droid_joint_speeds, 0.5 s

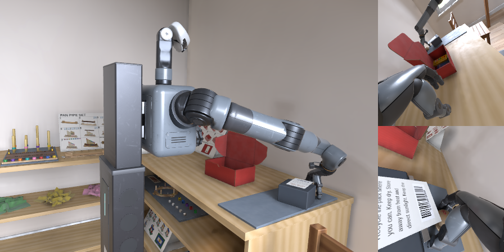R joints 62 43 -65 51 109 -51 -54, 707 -224 784, 0 0 -100, 51 86 1, 78, tips 17 -1 123, 28 94 125, 6 92 124, -17 95 121. L joints -7 105 -6 105 137 -59 -73, 442 415 910, -1 1 -100, -34 94 1, 50, tips 17 -14 123, 27 -80 124, 6 -80 125, -13 -40 67. Torso joints 617. Base. Camera -354 -895 1216, 50 86 -13, 87 -50 3

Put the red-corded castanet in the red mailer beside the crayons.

[0.00, 0.02, 0.00, 0.04, -0.01, 0.01, 0.01, 0.16, 0.000, 0.008, 0.001, 0.000, 0.000, 0.000, 0.000, 0.006, -0.001, 0.000, 0.000, 0.000, -0.01, 0.01, 0.00, 0.00, 0.01, 0.00, -0.01, 0.48, 0.000, 0.000, 0.000, 0.000, 0.000, 0.000, 0.000, 0.000, 0.000, 0.000, 0.000, 0.000, 0.000, 0.000, 0.000, 0.000]
